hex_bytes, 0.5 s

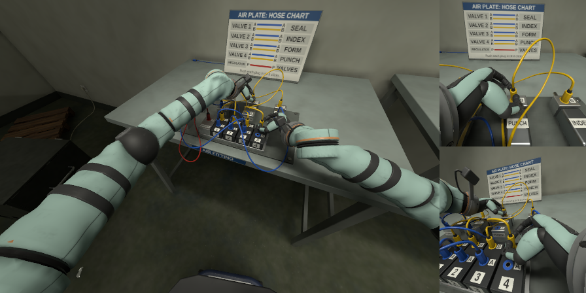R 119 322 374, -69 56 46, 52 -7 85, 2, tips 17 28 90, 15 48 92, 5 38 52. L 126 323 533, 72 69 -1, -6 5 -100, 3, tips 16 -28 90, 15 -48 91, 5 -37 53. Base. Head 9 33. Camera 380, -3 75 66, 100 4 0

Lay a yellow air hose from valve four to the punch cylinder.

8377FE7D9800800800ED57E473185A7CC8F68738007F587A8317F67CD800800800F0D8008A88417DF74C867800800800800800800800800
